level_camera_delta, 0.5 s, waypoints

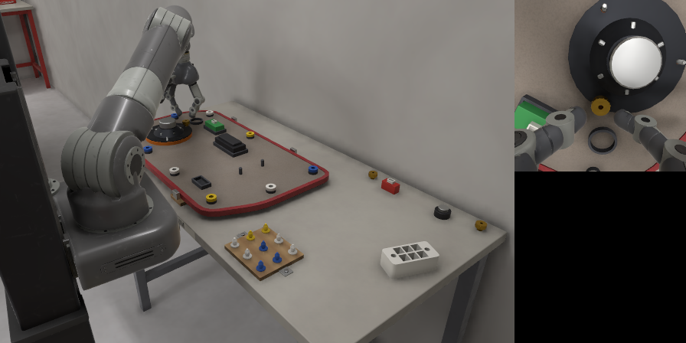R -261 556 1448, -2 100 -1, -91 -1 41, 30, tips 0 -27 176, 30 125 157, 0 26 178, -30 124 157. Base. Camera 1516, -1 48 87, 100 2 0

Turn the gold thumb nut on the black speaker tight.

R499499500500605498501t500500500i500499500m500499500r500500500 B500500500
